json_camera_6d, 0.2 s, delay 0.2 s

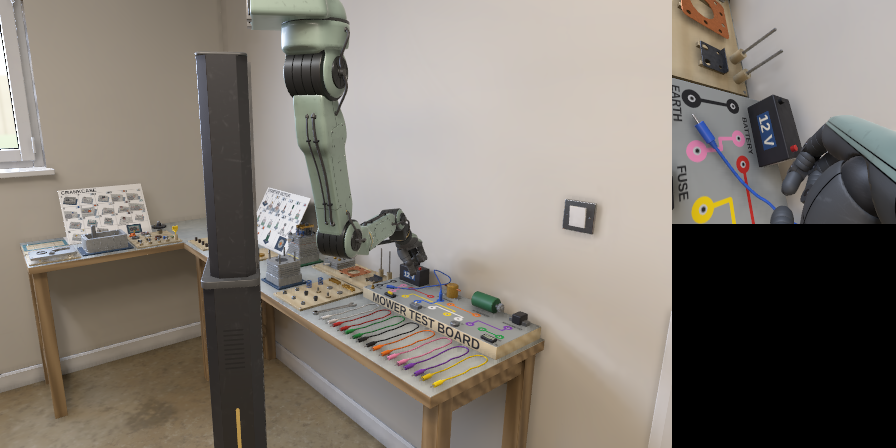R 280 173 1677, 38 92 14, 27 -25 93, 5, tips 22 39 129, 24 73 131, 8 52 89, -14 48 80. Base. Camera 671, 0 -97 -23
{"arm": {"position": [0.280, 0.173, 1.677], "rotation": [-0.886, 0.314, 0.340, 0.268, -0.250, 0.930], "gripper": 0.005, "thumb": [0.022, 0.039, 0.129], "index": [0.024, 0.073, 0.131], "middle": [0.008, 0.052, 0.089], "ring": [-0.014, 0.048, 0.080]}, "base": [0.000, 0.000, 0.000]}

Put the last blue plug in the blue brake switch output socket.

{"arm": {"position": [0.248, 0.184, 1.719], "rotation": [-0.946, -0.100, 0.307, 0.323, -0.243, 0.915], "gripper": 0.005, "thumb": [0.022, 0.038, 0.129], "index": [0.024, 0.073, 0.131], "middle": [0.008, 0.052, 0.089], "ring": [-0.014, 0.048, 0.079]}, "base": [0.000, 0.000, 0.000]}
